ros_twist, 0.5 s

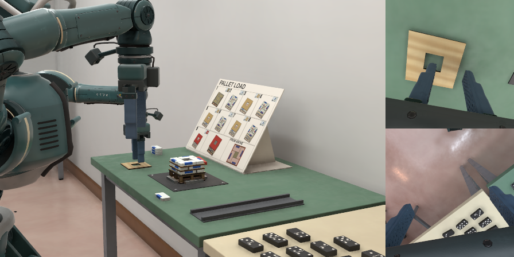R 353 -221 272, 0 0 -100, 0 100 0, 110. L 246 511 35, 0 0 -100, 48 -88 0, 40. Base. Camera 508 -1239 456, -5 98 -18, 100 5 0

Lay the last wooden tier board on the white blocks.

right_twist: {linear: {x: 0.000, y: 0.000, z: 0.000}, angular: {x: 0.00, y: 0.00, z: 0.00}}
right_gripper: {position: 0.110}
left_twist: {linear: {x: -0.001, y: -0.003, z: -0.036}, angular: {x: 0.00, y: 0.00, z: 0.00}}
left_gripper: {position: 0.040}
cmd_vel: {linear: {x: 0.000, y: 0.000}, angular: {z: 0.000}}
